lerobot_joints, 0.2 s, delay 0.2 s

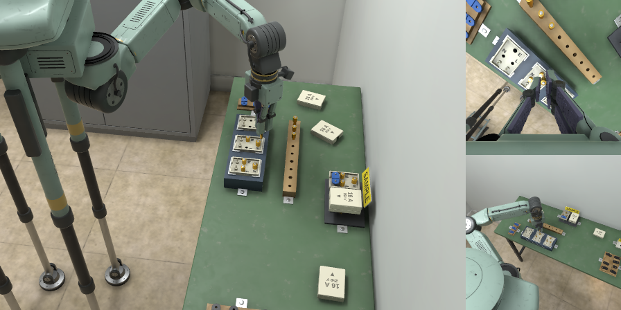R joints -61 106 78 121 -110 -92 85, 622 -18 112, 1 0 -100, 55 -84 0, 9. Torso joints 610. Base. Camera 502 -1036 993, 3 72 -70, 100 -4 1
{"j1.pos": -60.9, "j2.pos": 106.0, "j3.pos": 77.9, "j4.pos": 121.1, "j5.pos": -109.5, "j6.pos": -91.6, "j7.pos": 84.7, "grip.pos": 8, "t1.pos": 610.4, "forward.pos": 0.0, "left.pos": 0.0, "turn_left.pos": 0.0}

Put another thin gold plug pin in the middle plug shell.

{"j1.pos": -63.1, "j2.pos": 105.5, "j3.pos": 75.8, "j4.pos": 127.4, "j5.pos": -110.9, "j6.pos": -91.5, "j7.pos": 83.6, "grip.pos": 6, "t1.pos": 610.6, "forward.pos": -0.2, "left.pos": 0.0, "turn_left.pos": 0.0}
